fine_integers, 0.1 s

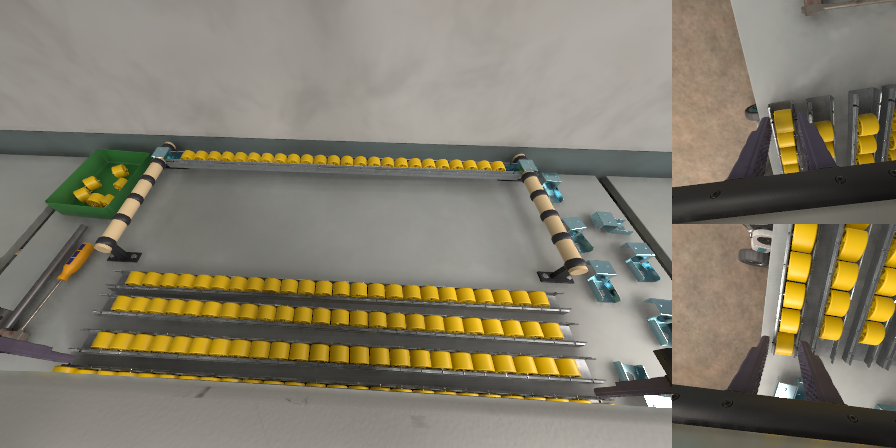R 162 -417 41, 0 0 -100, 100 0 0, 42. L 169 457 46, 0 -9 -100, 100 -1 1, 37. Base. Head 3 54. Camera 143 4 525, 58 3 -81, 5 -100 0
16211,-41671,4110,-22200,-22210,-33,4192,16867,45708,4593,21890,21572,-931,3700,0,0,0,497,9487

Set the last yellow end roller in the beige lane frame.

16209,-41675,4088,-22200,-22210,-31,4192,16853,45709,4618,21899,21591,-969,0,-8,0,0,515,9486
